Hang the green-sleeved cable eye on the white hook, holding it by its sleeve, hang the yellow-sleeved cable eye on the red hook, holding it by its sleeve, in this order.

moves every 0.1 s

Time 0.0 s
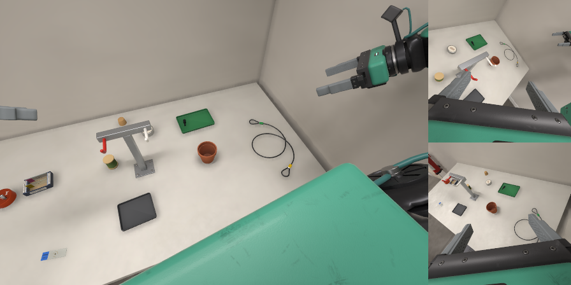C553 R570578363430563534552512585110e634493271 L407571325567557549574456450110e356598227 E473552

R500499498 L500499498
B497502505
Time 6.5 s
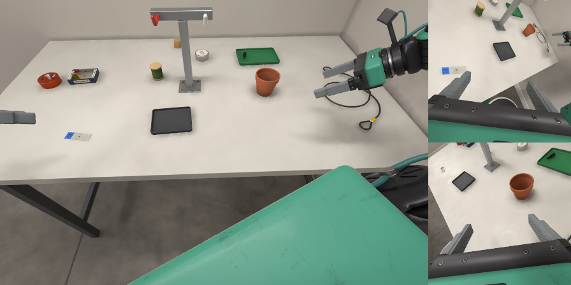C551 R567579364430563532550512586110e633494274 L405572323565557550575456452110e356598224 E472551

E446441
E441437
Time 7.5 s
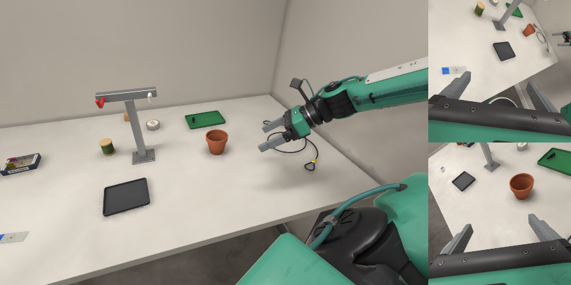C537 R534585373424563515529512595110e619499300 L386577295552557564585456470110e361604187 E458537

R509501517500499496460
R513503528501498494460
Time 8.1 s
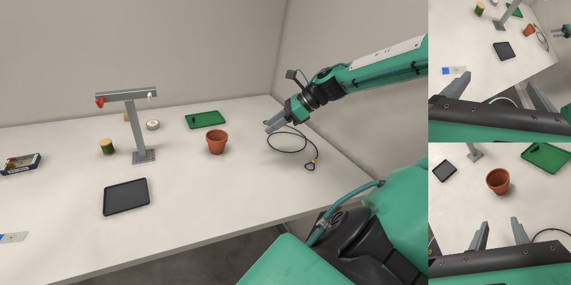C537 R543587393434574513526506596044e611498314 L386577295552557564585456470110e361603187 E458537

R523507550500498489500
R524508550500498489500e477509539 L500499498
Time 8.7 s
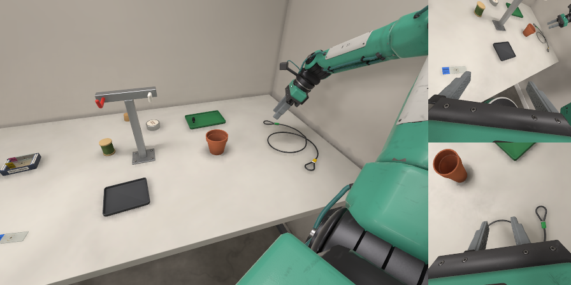C537 R558592426453588509523502597044e598506337 L386577294552557564585456470110e361603187 E458537

R530509544499501489500e472522536
R528509539500501490500
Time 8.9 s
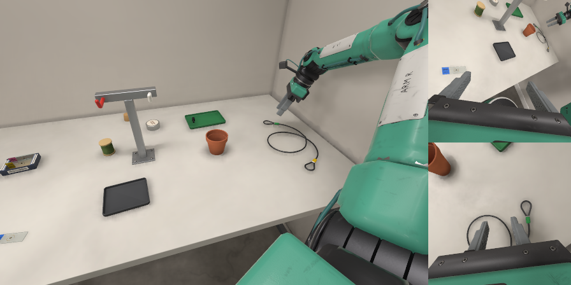C537 R564594435460591508524502597044e592510344 L386577294552557564585456470110e361603186 E458537

R526511533500501491500
R522513526499501492500
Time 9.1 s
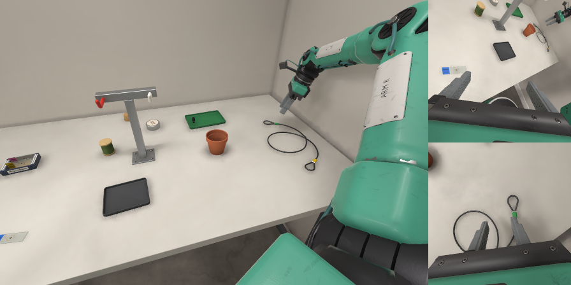C537 R569597443466594508524501597044e588516350 L386577294552557564585456470110e361603186 E458537

R518515519499501493500
R512515511500501495500
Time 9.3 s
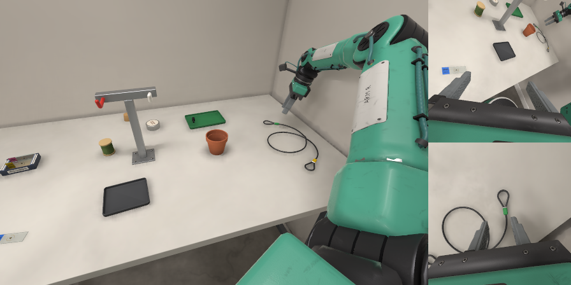C537 R573601447471595507525501597044e585521354 L386577294552557564585456470110e361603186 E458537

R507513505501501497500
R503507501
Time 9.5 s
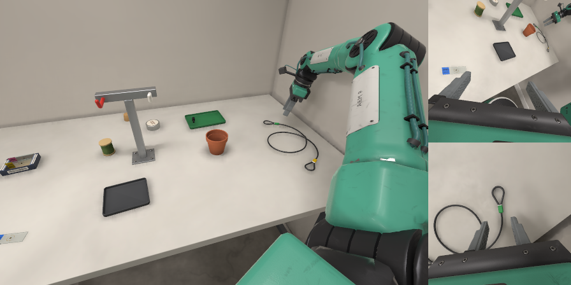C537 R575604449473596507525500597044e584524356 L386577294552557564585456470110e361603186 E458537

R501501499
hold
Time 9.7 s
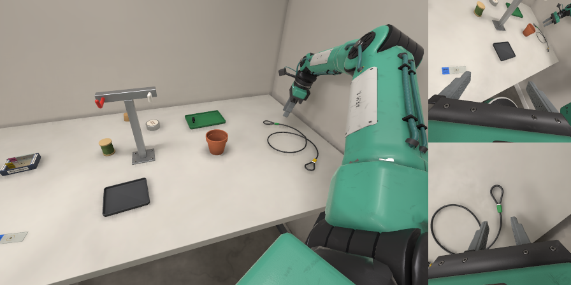C537 R575605449473596507526500597044e584524356 L386577294552557564585456470110e361603186 E458537

hold
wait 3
R499497497
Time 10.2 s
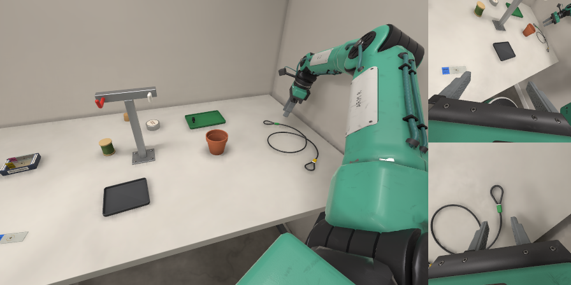C537 R575605449473596508526500597044e584524356 L386577294552557564585456470110e361603186 E458537

hold
hold
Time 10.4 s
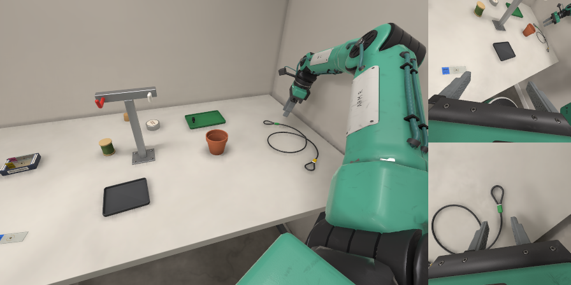C537 R575604449473596508526499597044e584523356 L386577294552557564585456470110e361603186 E458537

hold
R497506500
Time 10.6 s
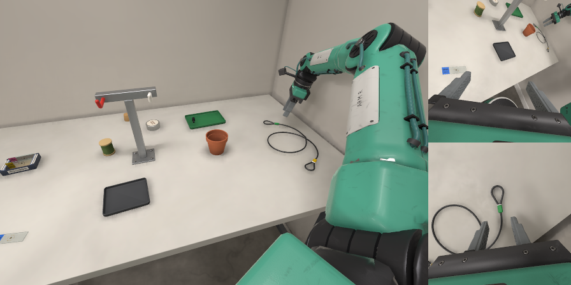C537 R575604449473596508526500597044e584523356 L386577294552557564585456470110e361603186 E458537

R493513501499501499500
R491520502
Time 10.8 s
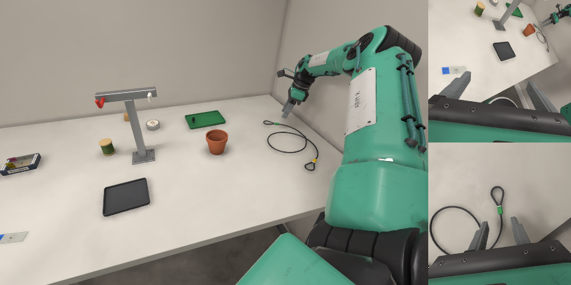C537 R573607449474596507526500597044e582525357 L386577294552557564585456470110e361603186 E458537

R490523503
R491522502
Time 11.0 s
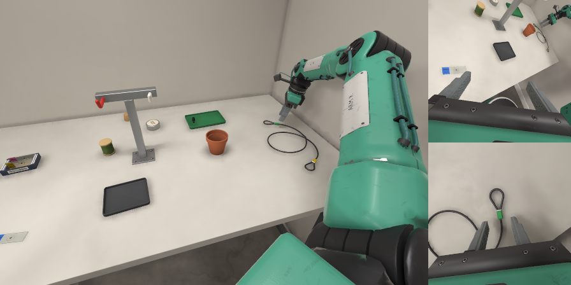C537 R572612450474596507526501596044e581528359 L386577294552557564585456470110e361603186 E458537

R493519501
R495514500
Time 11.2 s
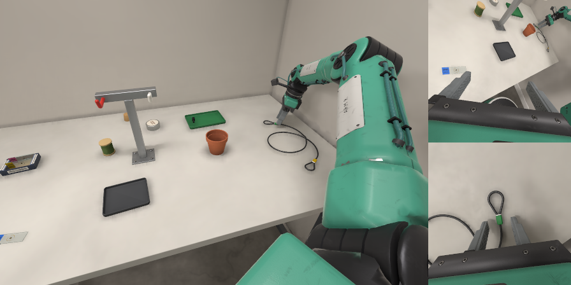C537 R570617451474596507527501596044e580530360 L386577294552557564585456470110e361603186 E458537

R497510499
R498504499
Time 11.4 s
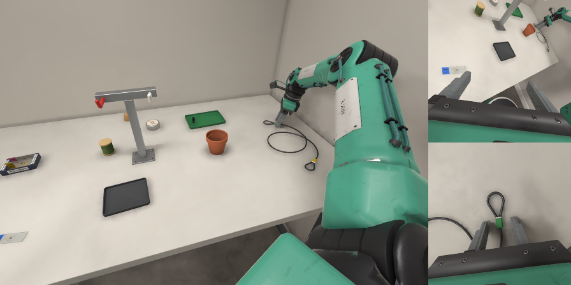C537 R569619451474596507527501596044e579532361 L386577294552557564585456470110e361603186 E458537

R499500498500501500500
hold
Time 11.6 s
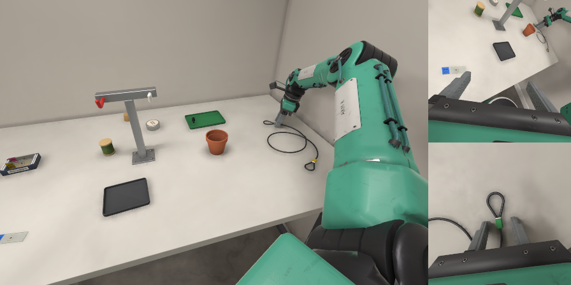C537 R569620451474596507527500596044e579532361 L386577294552557564585456470110e361603186 E458537

hold
R500500498500500500460
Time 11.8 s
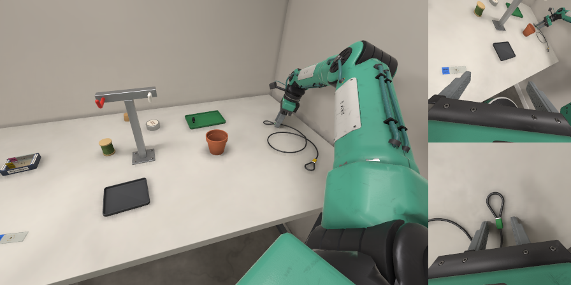C537 R569620451474596507527500596044e579532361 L386577294552557564585456470110e361604186 E458537

R500500498500500500460
R499499498500500501465
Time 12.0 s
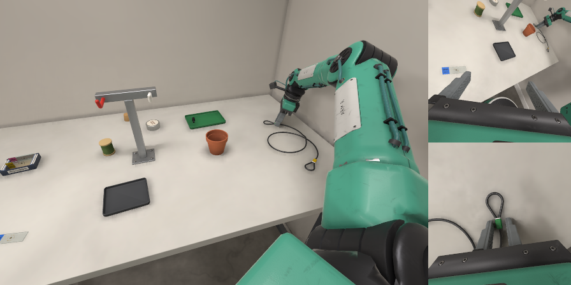C537 R569620451474596507527500596014e579532361 L386577294552557564585456470110e361603186 E458537

R499499497
R499499497500500500500
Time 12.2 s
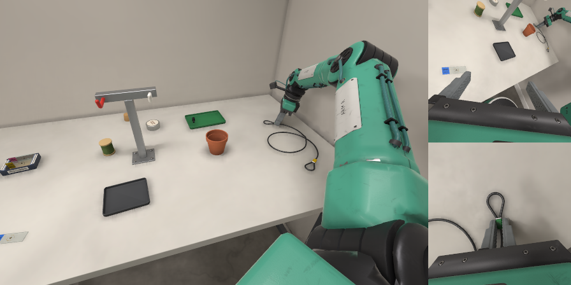C537 R569620451474596507527500596012e579532361 L386577294552557564585456470110e361603186 E458537

hold
hold
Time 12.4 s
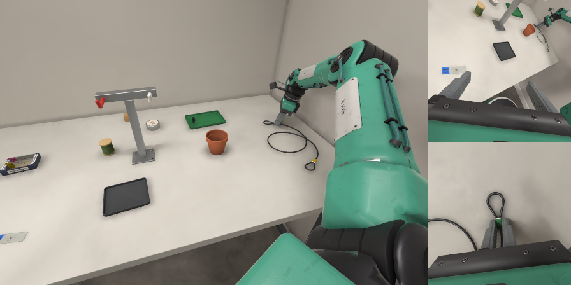C537 R569620451474596507527500596011e579532361 L386577294552557564585456470110e361603186 E458537

hold
R499490498
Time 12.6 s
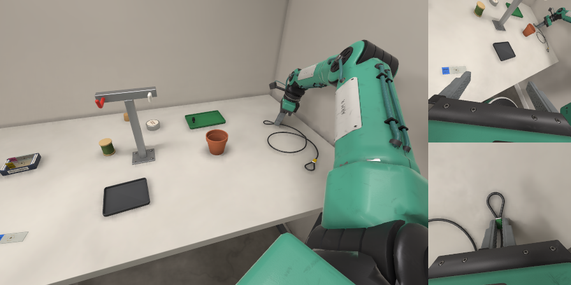C537 R569619451474596507527500596011e579531361 L386577294552557564585456470110e361603186 E458537

R498479497
R497465496e497481495
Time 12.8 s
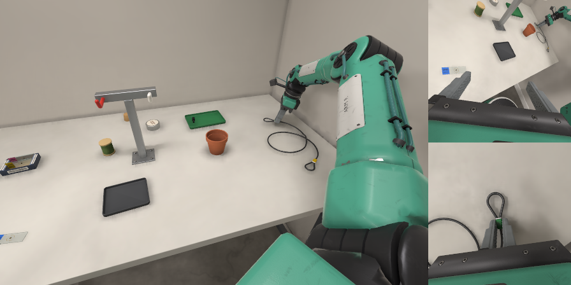C537 R568615450474596507527500596011e580529360 L386577294552557564585456470110e361603186 E458537

R496457494e497475492
R494449493501503502500e502470487
